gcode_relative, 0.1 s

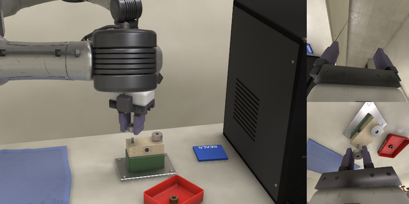R 404 -152 124, 0 0 -100, 80 -61 0, 24. L 450 175 161, 0 0 -100, 0 100 0, 94. Camera 223 -1149 650, 21 89 -42, 97 -22 1

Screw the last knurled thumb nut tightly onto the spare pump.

T1 G91 G1 X0.0 Y0.0 Z-4.5 A0.0 B0.0 C5.2 S14.6
